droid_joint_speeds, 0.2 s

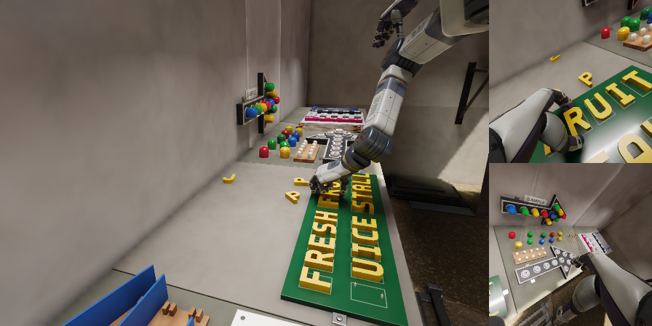R joints 99 10 -77 100 -116 102 -96, 516 58 461, 0 0 -100, 100 0 0, 96, tips 15 -12 123, 21 106 124, 4 106 125, -13 107 122, -28 104 102. L joints 72 -20 147 122 9 -71 -95, 333 350 28, 21 -19 -96, -65 -76 1, 54, tips 16 -12 124, 24 -82 125, 7 -80 124, -10 -42 56, -22 -42 51. Torso joints 882. Base. Camera -345 784 413, 91 -22 -34, -25 -97 -3

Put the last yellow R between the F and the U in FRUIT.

[0.00, 0.01, 0.00, 0.01, 0.00, 0.00, 0.00, 0.00, 0.000, 0.000, 0.000, 0.000, 0.000, 0.000, 0.000, 0.000, 0.000, 0.000, 0.000, 0.000, 0.000, 0.000, 0.000, 0.03, -0.02, -0.01, 0.03, -0.03, 0.01, 0.02, 0.35, 0.001, 0.013, 0.000, 0.001, -0.013, 0.000, 0.001, -0.012, -0.001, 0.000, 0.000, 0.000, 0.000, 0.000, 0.000, 0.001, 0.000, 0.000, 0.00]
